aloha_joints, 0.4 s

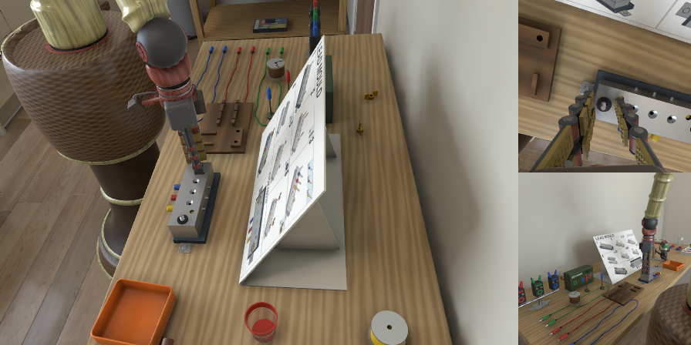R joints 38 19 36 92 0 33 -62, 459 -330 73, -1 0 -100, 42 -91 -1, 28. Torso joints 294. Camera 788 -915 672, -22 67 -71, 97 21 -10
[0.658, 0.336, 0.629, 1.609, 0.002, 0.570, -1.091, 0.21, 0.294]

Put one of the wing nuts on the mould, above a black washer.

[0.635, 0.261, 0.599, 1.645, 0.002, 0.638, -1.067, 0.21, 0.294]
